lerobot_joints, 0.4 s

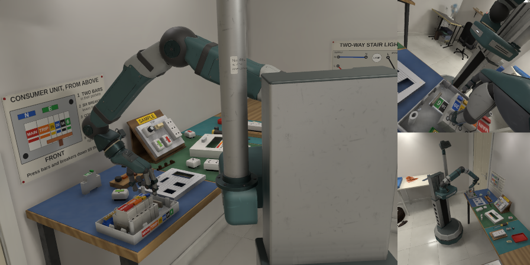R joints -70 56 78 86 -166, 236 426 94, 12 -10 -99, -51 -86 2, 38, tips 15 10 124, 15 83 126, 7 44 73. Torso joints 689. Base. Camera -765 232 586, 95 2 -31, 0 -100 -6
{"j1.pos": -70.4, "j2.pos": 55.8, "j3.pos": 77.8, "j4.pos": 85.5, "j5.pos": -166.4, "grip.pos": 40, "thumb_x.pos": 15.0, "thumb_y.pos": 10.1, "thumb_z.pos": 124.4, "index_x.pos": 15.1, "index_y.pos": 82.8, "index_z.pos": 125.6, "middle_x.pos": 6.7, "middle_y.pos": 43.8, "middle_z.pos": 73.2, "t1.pos": 688.9, "forward.pos": 0.0, "left.pos": 0.0, "turn_left.pos": 0.0}

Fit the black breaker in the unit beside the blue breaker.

{"j1.pos": -71.4, "j2.pos": 51.8, "j3.pos": 78.6, "j4.pos": 88.9, "j5.pos": -159.4, "grip.pos": 41, "thumb_x.pos": 15.0, "thumb_y.pos": 9.9, "thumb_z.pos": 124.4, "index_x.pos": 14.8, "index_y.pos": 83.7, "index_z.pos": 125.6, "middle_x.pos": 6.6, "middle_y.pos": 43.8, "middle_z.pos": 74.4, "t1.pos": 688.7, "forward.pos": 0.0, "left.pos": 0.0, "turn_left.pos": 0.0}
